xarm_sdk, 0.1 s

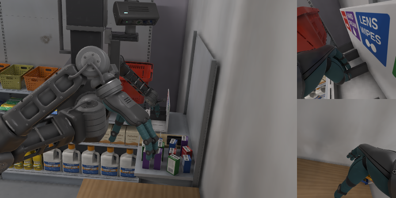R 174 -491 564, 1 0 -100, 87 -49 1, 96, tips 15 -12 123, 21 106 124, 4 106 125, -13 107 122. L 383 746 60, 22 6 -97, -7 -99 -8, 11, tips 14 -34 123, 23 -60 125, 6 -61 125, -10 -43 56. Base. Camera 152 -1132 953, 8 92 -38, 100 -6 7
right.set_servo_cartesian([174.2, -490.6, 564.1, 179.5, -0.1, 60.3])
right.set_gripper_position(850)
right.move_thumb(14.9, -12.0, 123.1)
right.move_index(21.1, 105.6, 124.2)
right.move_middle(3.9, 106.3, 125.3)
right.move_ring(-12.5, 106.7, 121.6)
left.set_servo_cartesian([382.7, 745.6, 60.5, -175.3, -12.2, -5.2])
left.set_gripper_position(98)
left.move_thumb(14.2, -34.3, 122.9)
left.move_index(22.9, -59.8, 125.0)
left.move_middle(6.4, -60.9, 124.6)
left.move_ring(-10.0, -42.7, 55.6)
base.move(0.0, 0.0, 0.0)

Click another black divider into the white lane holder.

left.set_servo_cartesian([382.7, 745.1, 71.9, -175.3, -12.2, -5.2])
left.set_gripper_position(117)
left.move_thumb(14.3, -33.6, 123.2)
left.move_index(22.9, -61.5, 126.0)
left.move_middle(6.4, -61.4, 124.6)
left.move_ring(-10.0, -41.2, 60.6)
base.move(-0.1, -0.1, 0.0)
